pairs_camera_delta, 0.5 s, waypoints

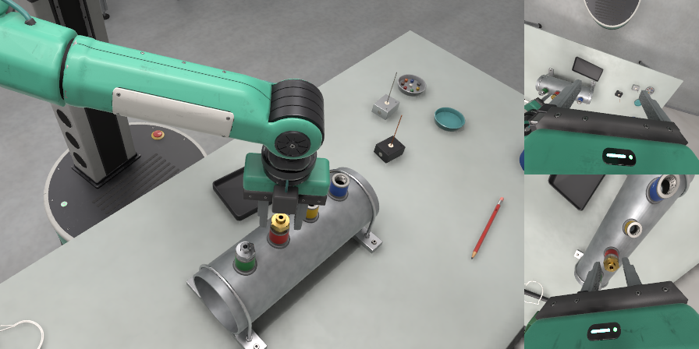R 28 67 729, -4 63 78, 100 8 -1, 40. L 20 -406 759, -4 63 78, 63 -59 51, 110. Camera 789, 4 -63 -78

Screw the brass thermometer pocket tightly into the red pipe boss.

R: position x=+0 y=-1 z=+1 rotation rx=+0.0 ry=+0.0 rz=+0.0 grip=-20 | L: position x=+0 y=+0 z=+0
